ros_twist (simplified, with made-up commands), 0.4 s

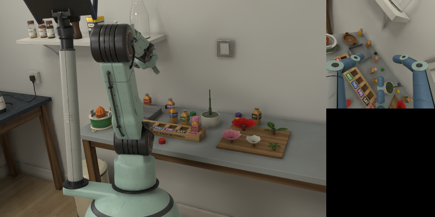R 381 80 347, 86 23 -46, 31 -94 12, 70, tips 0 -50 146, 34 20 147, -34 20 147. Base. Camera -973 -440 702, 88 31 -37, 30 -95 -7

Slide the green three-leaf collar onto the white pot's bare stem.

twist: {linear: {x: 0.061, y: -0.214, z: -0.075}, angular: {x: -0.18, y: 0.49, z: -0.39}}
gripper: {position: 0.038}
thumb: {thumb_x: 0.000, thumb_y: 0.039, thumb_z: 0.000}
index: {index_x: -0.022, index_y: -0.013, index_z: 0.000}
middle: {middle_x: 0.022, middle_y: -0.013, middle_z: 0.000}
cmd_vel: {linear: {x: 0.000, y: 0.000}, angular: {z: 0.000}}
